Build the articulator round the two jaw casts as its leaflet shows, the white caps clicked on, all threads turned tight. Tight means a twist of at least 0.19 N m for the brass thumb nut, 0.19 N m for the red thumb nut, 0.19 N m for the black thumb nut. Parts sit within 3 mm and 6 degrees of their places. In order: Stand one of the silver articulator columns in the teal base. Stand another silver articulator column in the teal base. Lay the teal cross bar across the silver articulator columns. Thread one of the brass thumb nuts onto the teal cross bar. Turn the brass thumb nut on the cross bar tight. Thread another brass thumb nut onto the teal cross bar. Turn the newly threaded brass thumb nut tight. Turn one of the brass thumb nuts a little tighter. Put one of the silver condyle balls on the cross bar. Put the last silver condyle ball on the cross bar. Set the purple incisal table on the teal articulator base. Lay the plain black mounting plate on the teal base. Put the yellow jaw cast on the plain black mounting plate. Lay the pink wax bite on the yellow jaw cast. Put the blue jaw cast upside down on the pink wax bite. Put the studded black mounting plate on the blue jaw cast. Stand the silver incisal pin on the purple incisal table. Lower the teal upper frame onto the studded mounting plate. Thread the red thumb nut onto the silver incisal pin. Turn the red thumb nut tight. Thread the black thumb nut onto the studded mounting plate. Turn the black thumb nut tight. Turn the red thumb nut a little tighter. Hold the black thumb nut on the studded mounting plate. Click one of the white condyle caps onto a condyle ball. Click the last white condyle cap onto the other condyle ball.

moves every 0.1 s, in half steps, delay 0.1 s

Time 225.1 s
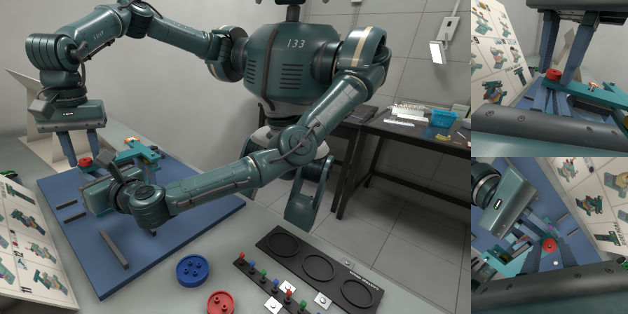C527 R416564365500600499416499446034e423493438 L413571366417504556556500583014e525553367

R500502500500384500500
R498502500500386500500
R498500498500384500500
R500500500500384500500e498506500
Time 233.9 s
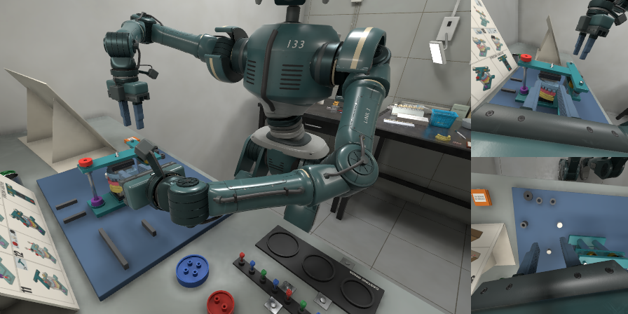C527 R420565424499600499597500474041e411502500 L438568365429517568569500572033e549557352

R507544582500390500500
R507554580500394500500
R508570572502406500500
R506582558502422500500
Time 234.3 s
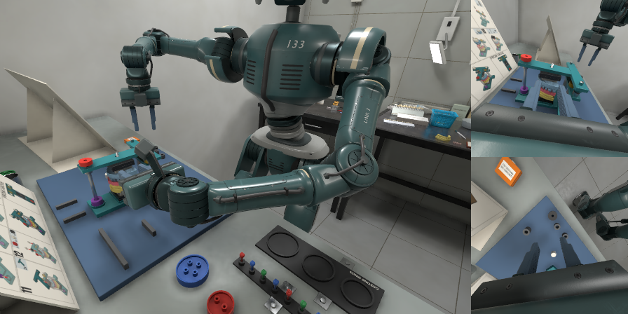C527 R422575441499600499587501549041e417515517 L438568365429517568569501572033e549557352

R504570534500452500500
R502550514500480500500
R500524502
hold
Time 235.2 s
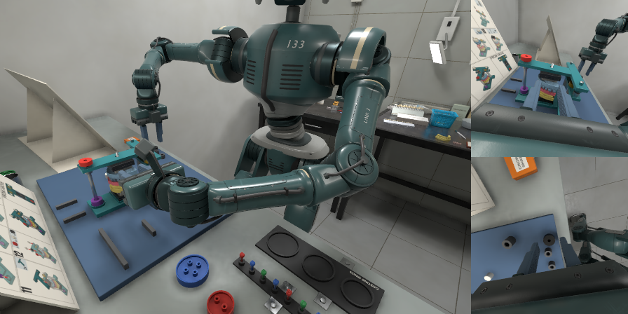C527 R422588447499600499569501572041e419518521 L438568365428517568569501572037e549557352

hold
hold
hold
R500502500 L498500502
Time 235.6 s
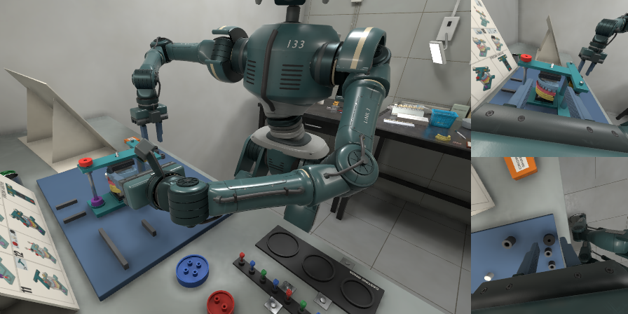C527 R422588447499600499569501572041e419518521 L438568365428517568569501572065e549557352

R498516500 L489502511
R498530500 L476506523
R498530500 L465510532
R500524500 L462510536
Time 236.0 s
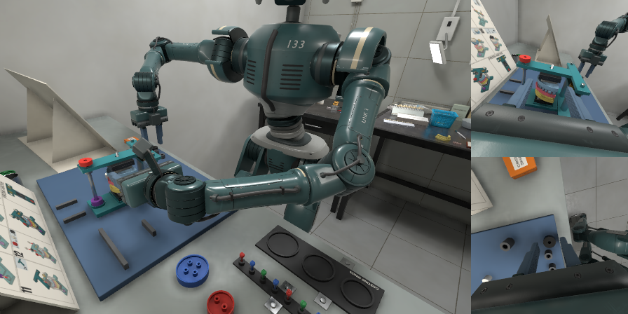C527 R422592447499600499569501572041e418517519 L435569368429517568569500572065e545557354

L469508530
R500504502 L482504518
L493502507
R500500500 L498500502
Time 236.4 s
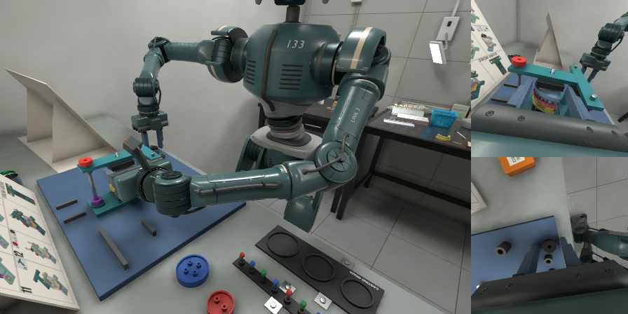C527 R422595447499600499569501572041e417517519 L429570374429517568569500572065e541558356

hold
hold
R500500500500500500460 L500500500500502500460
L500500500500502500460
L500500500500500500460
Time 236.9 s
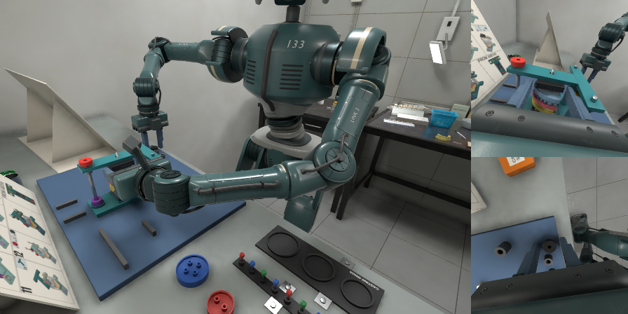C527 R422595447499600499569501572033e417517519 L429571374429517568569500572059e541557356

L500500500500500500460
L500500500500500500490
L500500500500500500490
R500496500 L500500500500500500490
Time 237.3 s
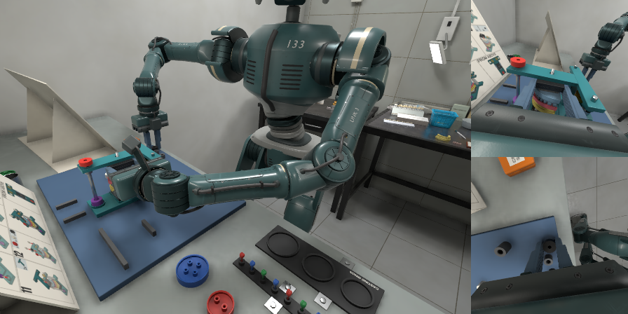C527 R422595447499600499569501572024e417517519 L429570374429517568569500572051e541558356

R500480498
R499460494500496500500
R502426480500482500500
R502400460500464500500
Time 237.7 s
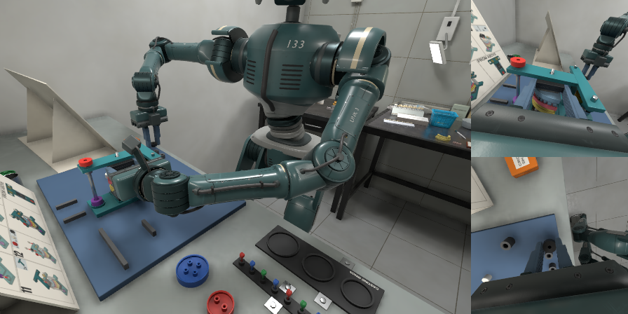C527 R422586445499600499565501576024e418517519 L429570374429517568569501572051e541558356

R502396431500438500500
R504406407502414498500
R506424389502398500500
R509440380500390500500
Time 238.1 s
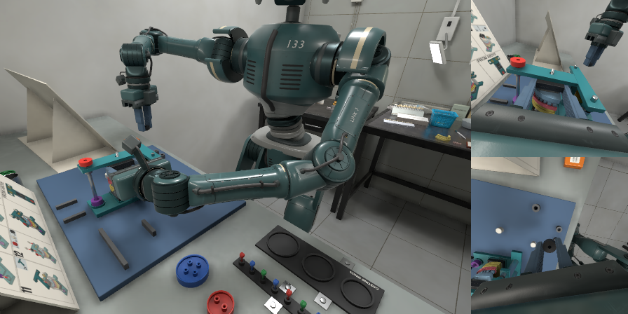C527 R423566427500600500513500599024e411506501 L429570374429517568569500572051e541557356

R509458378498386500500
R506470377498384498500
R506480377500384498500
R509488378500386500500
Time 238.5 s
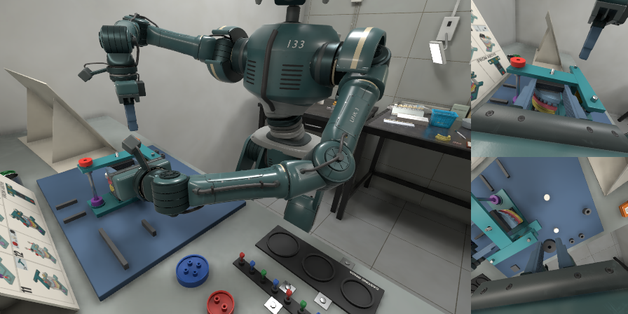C527 R425558402501600500436500577024e409500475 L429570374429517568569501572051e541558356

R507496383498388500500e520496385
R506502391498396500500e525500399
R503508417498422500500
R500510448498450502500
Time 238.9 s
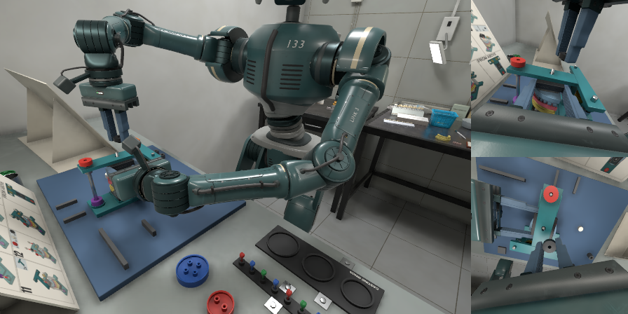C527 R427558379501600500401501516024e413500453 L429570374429517568569501572051e541558356

R498508478498476502500
hold
R500502500
R500500500500500500500
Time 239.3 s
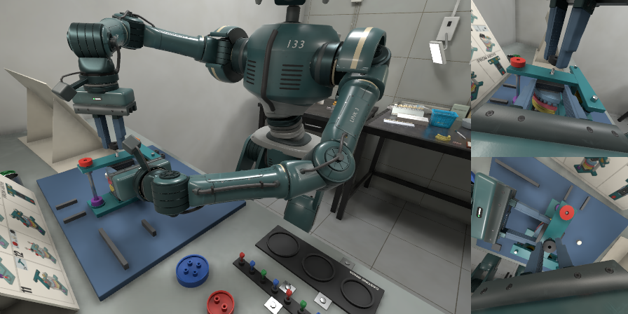C527 R427559376500600499400500505024e414501451 L429570374429517568569501572051e541558356

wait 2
R498504502
R498510502
R500514500
R500514500
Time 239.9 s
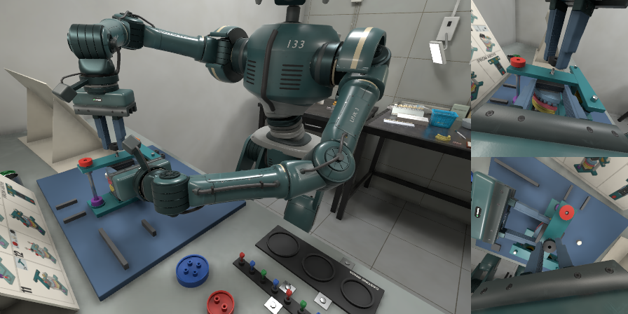C527 R427560376500600500400500505024e414502451 L429570374429517568569501572051e541558356

R500514500
R500514500
hold
hold
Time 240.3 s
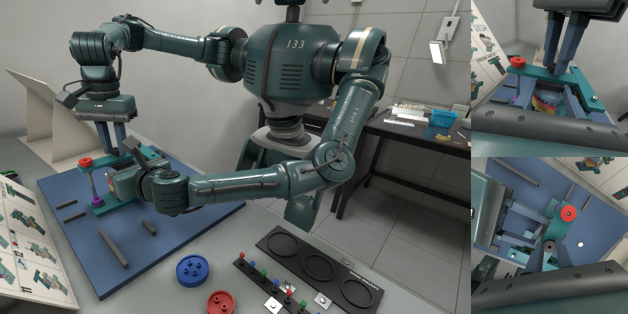C527 R427563376500600500400500505024e414503451 L429570374429517568569500572051e541558356

R500502500
hold
R500502500500508500500
R500502500500546500500
R500502500500588500500
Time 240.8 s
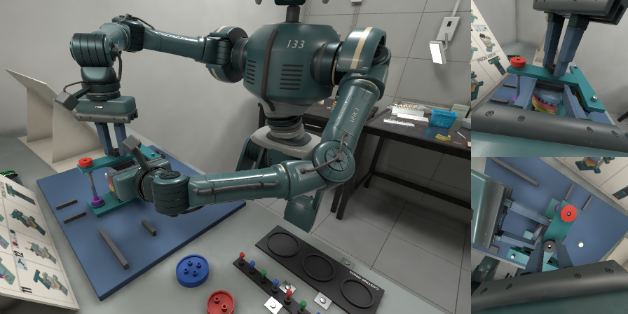C527 R427563376500600499401500511024e414503451 L429570374429517568569501572051e541558356

R500502500500610500500e502488502
R500502500500614500500
R500502500500614500500
R500502500500614500500
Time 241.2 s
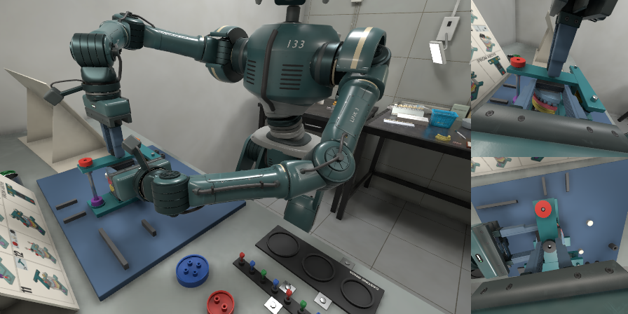C527 R427563376500600499437500578024e414501450 L429570374429517568569501572051e541558356

R500502500500614500500e504486500
R500502500500614500500
R500502500500614500500
R500502500500614500500
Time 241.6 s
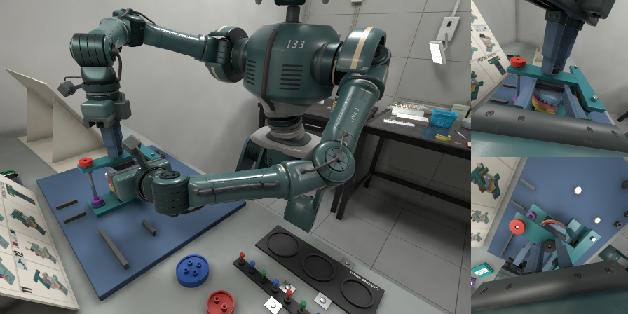C527 R427563377500600500514500599024e415498450 L429570374429517568569501572051e541558356

R500502500500614500500e504486500
R500502500500614500500
R500502500500614500500
R500502500500614500500
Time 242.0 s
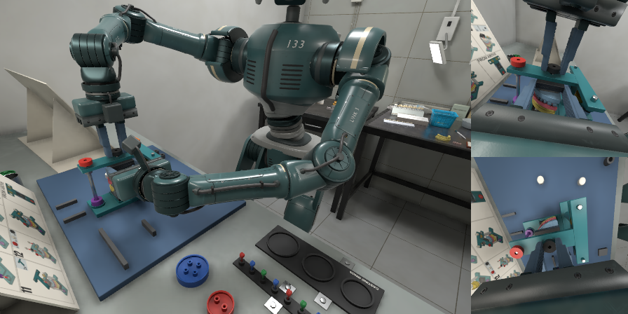C527 R427563377500600500583500556024e416496450 L429570374429517568569500572051e541557356

R500502500500614500500e508482497
R500500500500614500500
R500500500500614500500
R500502498500614500500
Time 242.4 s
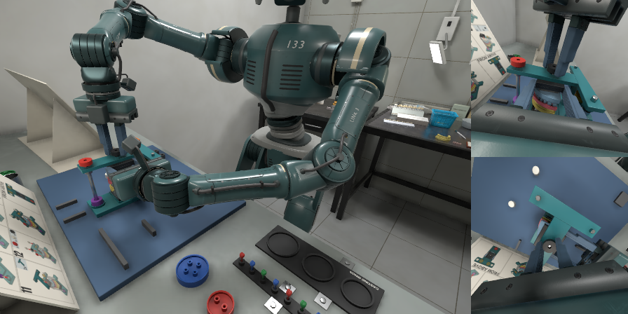C527 R427563377500600499597500477024e417492450 L429570374429517568569500572051e541558356

R500500498500614500500
R500500498500614500500e510480495
R500500498500614500500
R500500498500614500500
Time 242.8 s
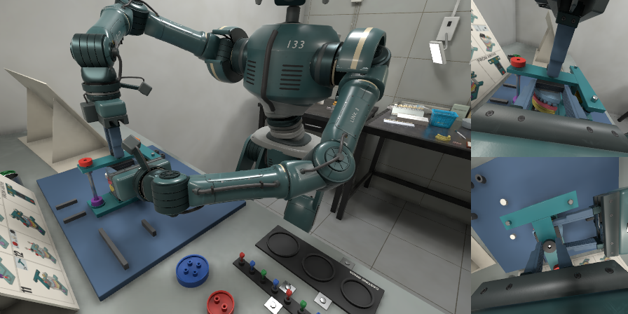C527 R427563377500600499549499413024e419489449 L429570374429517568569500572051e541557356

R500502500500614500500e502498500
R500500500500614500500
R500500500500614500500e498502502
R500502498500614500500
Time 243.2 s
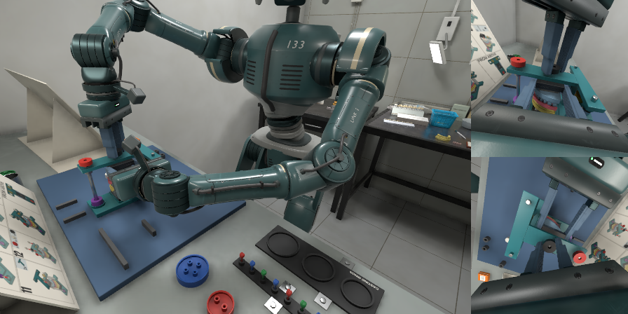C527 R427564376500600499469499405024e419488449 L429570374429517568569501572051e541558356

R498502498500616500500
R498500500500608500500
R498500500500568500500
hold
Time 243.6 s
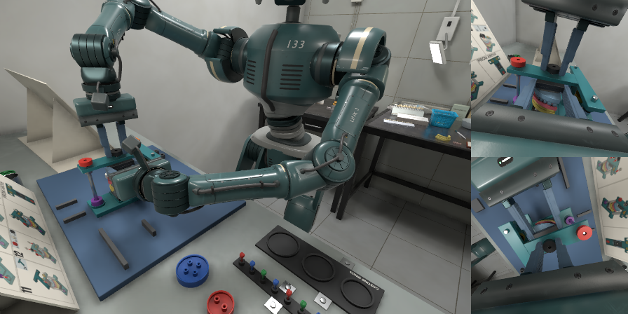C527 R427564376500600499411500454024e421486448 L429570374429517568569500572051e541557356

R500500500500504500500
hold
hold
R500500500500500500510
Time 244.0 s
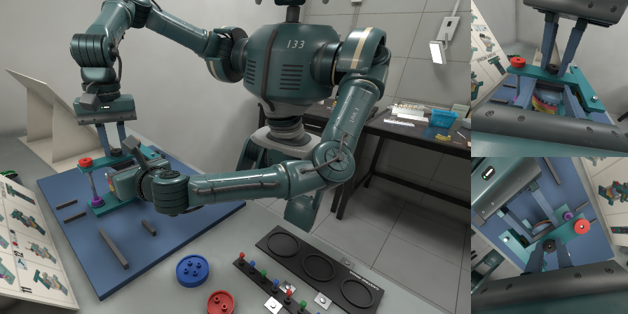C527 R427564376500600499409500458024e421486448 L429570374429517568569500572051e541557356

hold
hold
hold
R500500500500492500500
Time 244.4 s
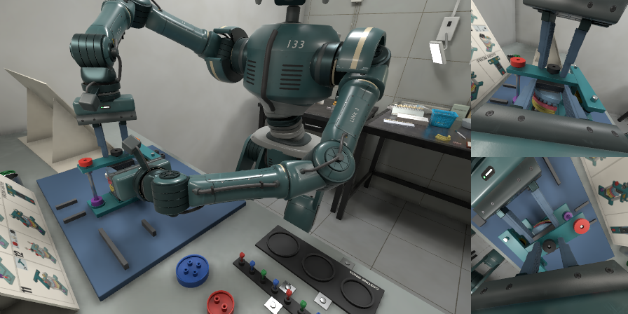C527 R427564376500600499409500458034e421486448 L429570374429517568569501572051e541558356

R500500500500454500500
R500502500500412500500
R498502500500392500500
R500500500500386500500
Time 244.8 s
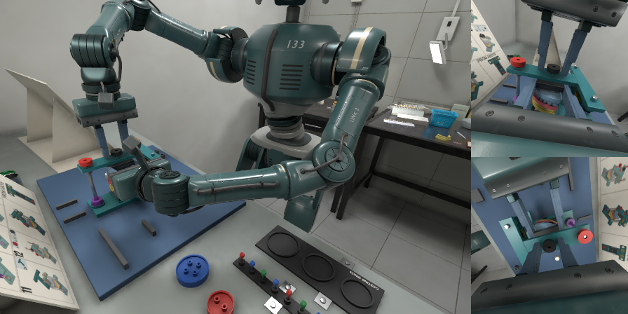C527 R427564376500600499442500418034e419489449 L429570374429517568569501572051e541558356

R500500500500386500500
R500500500500386500500
R500500500500386500500
R500500500500386500500
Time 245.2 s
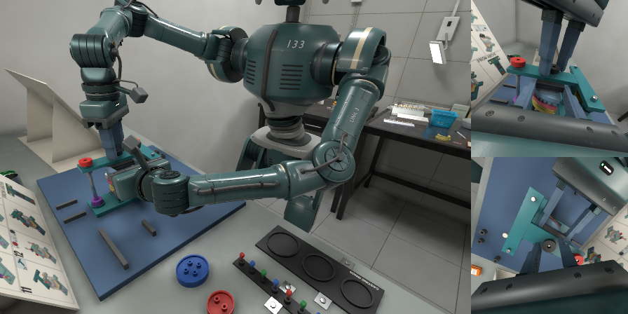C527 R427564376500600500521500402034e417493449 L429570374429517568569501572051e541558356

R500500500500386500500
R500500500500386500500e494512505
R500500500498386500500
R502502500500386498500
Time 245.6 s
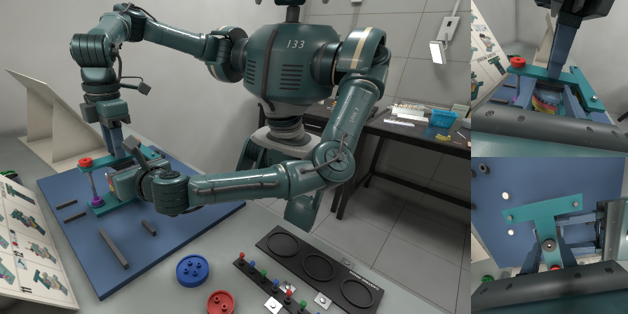C527 R427564376500600499586500450034e416496450 L429570374429517568569501572051e541558356

R500500500500386500500e496512500
R500500500500386500500
R500500500500386500500
R500500500500388500500e498508500
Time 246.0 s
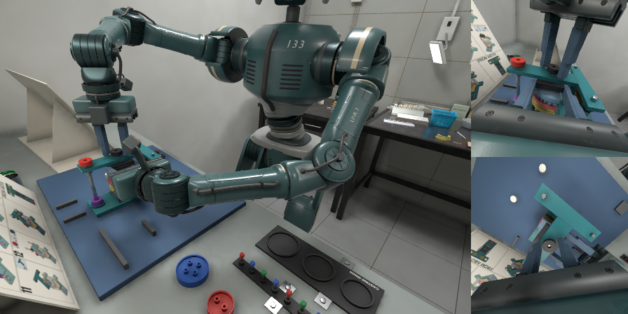C527 R427564376500600500595500530034e415499450 L429570374429517568569501572051e541557356

R500500500500388500500
R500500500500386500500
R500500500500386500500
R500500500500386500500
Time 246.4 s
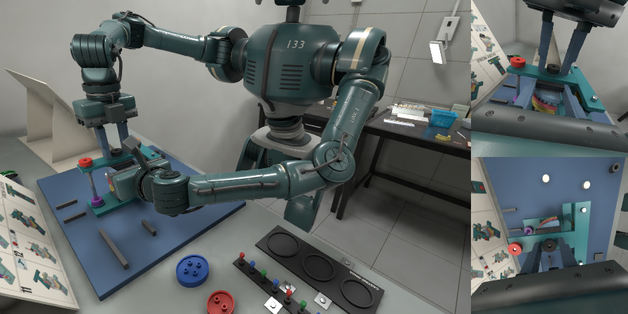C527 R427564376500600499544501590034e414501451 L429570374429517568569501572051e541558356

R500500500500386500500e498506502
R500502500500386498500
R500500500500386498500
R500500500500386500500
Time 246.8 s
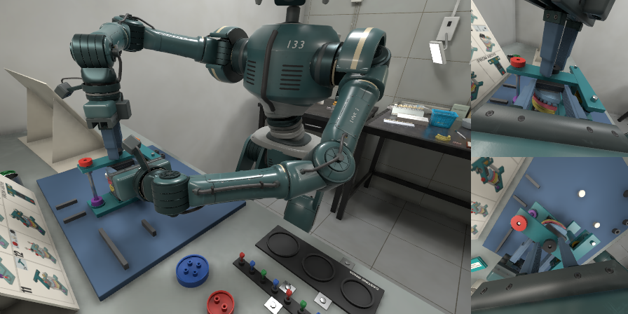C527 R427564376501600499463501593034e414503451 L429570374429517568569501572051e541558356

R500500500500386500500e500500500
R500500500500386500500
R500500500498386500500
R500500502500394500500
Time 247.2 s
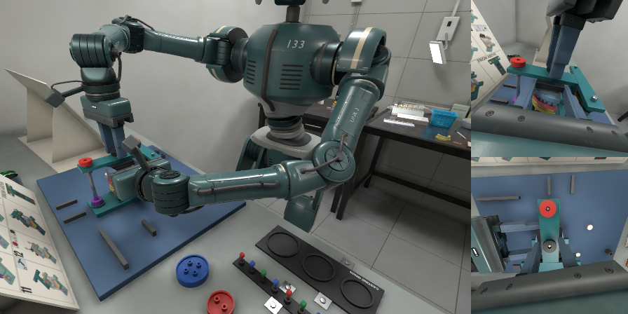C527 R427564376500600499407501536034e413504451 L429570374429517568569501572051e541557356

R500500500500432500500
R500500498500474500500
hold
hold
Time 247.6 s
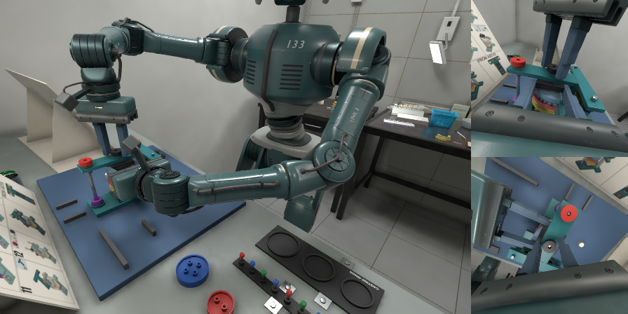C527 R427564376501600499400501506034e413505451 L429570374429517568569501572051e541558356

R500500502500500500466
hold
R500500500
hold
R500500500500508500500
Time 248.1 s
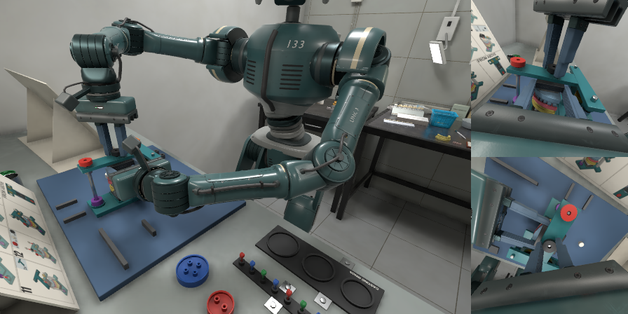C527 R427564377501600499400501506024e413505451 L429570374429517568569501572051e541558356

R500500500500550500500
R500500500500596500500
R500500500500618500500e502488500
R500500500500620500500
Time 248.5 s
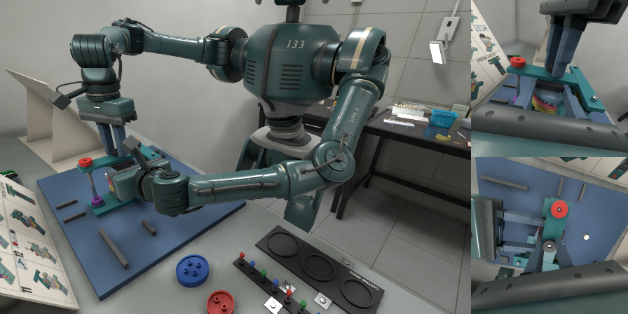C527 R427564377501600499413501550024e413504451 L429570374429517568569501572051e541558356

R500500500500622500500
R500500500500624500500
R500500500502622500500e504486498
R500500500502622500500
